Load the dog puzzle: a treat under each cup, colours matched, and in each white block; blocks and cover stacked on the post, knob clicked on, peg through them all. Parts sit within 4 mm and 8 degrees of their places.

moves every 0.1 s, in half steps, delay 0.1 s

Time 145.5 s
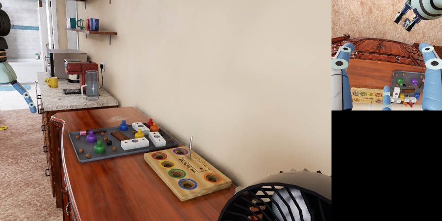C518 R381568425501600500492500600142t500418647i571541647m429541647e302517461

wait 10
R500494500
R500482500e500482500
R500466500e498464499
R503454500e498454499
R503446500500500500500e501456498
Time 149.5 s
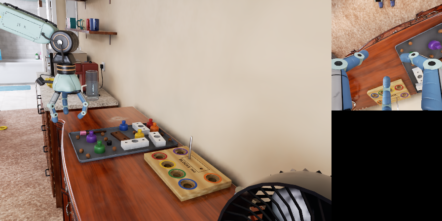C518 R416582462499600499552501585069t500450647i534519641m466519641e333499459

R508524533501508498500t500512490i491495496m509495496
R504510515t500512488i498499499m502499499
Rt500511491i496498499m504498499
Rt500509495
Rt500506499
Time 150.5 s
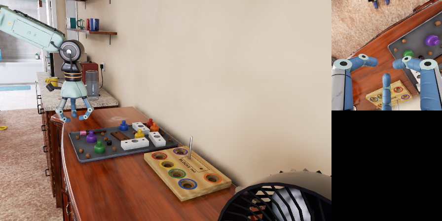C518 R418587471500600500558500582032t500472634i519511632m481511632e336500461

B536499530
B548500540
B552500544
B551500543
B543500537
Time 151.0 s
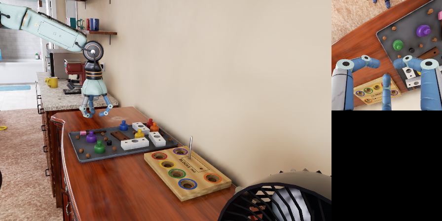C518 R436588486500600500548500588032t500476633i521512632m479512632e355500467

B530500527
B514500513
hold
hold
hold
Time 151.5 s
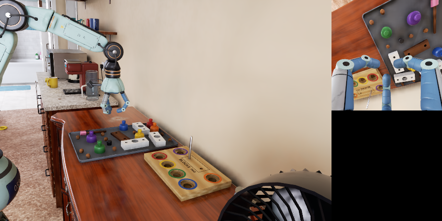C518 R447588498500600500540500591032t500476633i521512632m479512632e368501473

hold
hold
hold
hold
R493516512500498500500
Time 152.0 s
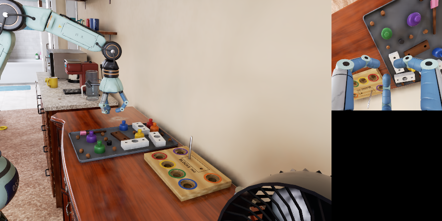C518 R446587498500600500541500591032t500476633i521512632m479512632e368500473

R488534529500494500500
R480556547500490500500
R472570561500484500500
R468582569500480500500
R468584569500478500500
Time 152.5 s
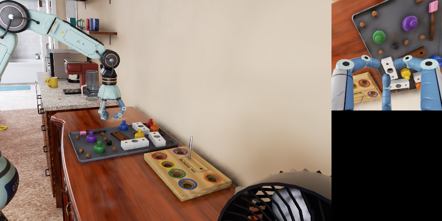C518 R442599508500600500533500594032t500476633i521512632m479512632e370502476

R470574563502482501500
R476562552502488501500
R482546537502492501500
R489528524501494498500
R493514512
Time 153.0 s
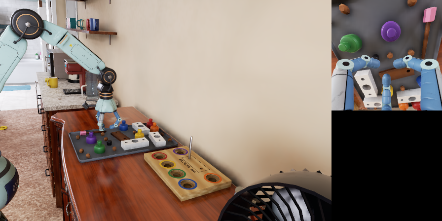C518 R435617523500600499519501598032t500476633i521512632m479512632e375507485

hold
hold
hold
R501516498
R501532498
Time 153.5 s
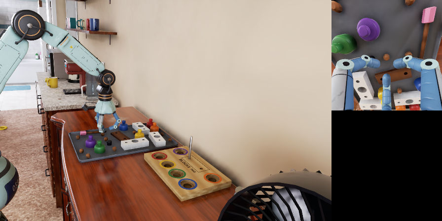C518 R435619525501600500518500598032t500476633i521512632m479512632e375507486

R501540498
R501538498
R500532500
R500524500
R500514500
